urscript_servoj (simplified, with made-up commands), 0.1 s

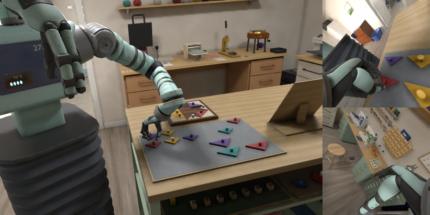R joints 122 48 -92 95 -116 87 -131, 504 -44 442, -1 0 -100, 100 0 -1, 81, tips 13 -10 103, 18 89 104, 3 90 105. L joints -13 59 -12 122 131 -133 -70, 153 342 49, 0 0 -100, 88 48 0, 21, tips 13 -22 105, 20 -56 105, 6 -56 105. Torso joints 367. Base. Camera 830 -135 522, -73 57 -39, 64 77 -6
right: servoj([2.1299, 0.8342, -1.6062, 1.6500, -2.0251, 1.5102, -2.2916])
right: rq_move(0)
right: set_thumb([0.013, -0.010, 0.103])
right: set_index([0.018, 0.089, 0.104])
right: set_middle([0.003, 0.090, 0.105])
left: servoj([-0.2291, 1.0263, -0.2058, 2.1343, 2.2821, -2.3163, -1.2286])
left: rq_move(188)
left: set_thumb([0.013, -0.022, 0.105])
left: set_index([0.020, -0.056, 0.105])
left: set_middle([0.006, -0.056, 0.105])
set_torso([0.367])
set_base([0.000, 0.000, 0.0000])

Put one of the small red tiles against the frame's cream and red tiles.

left: servoj([-0.2329, 0.9935, -0.2148, 2.1045, 2.2424, -2.3206, -1.2522])
left: rq_move(191)
left: set_thumb([0.013, -0.023, 0.105])
left: set_index([0.020, -0.055, 0.105])
set_base([0.000, 0.000, 0.0002])
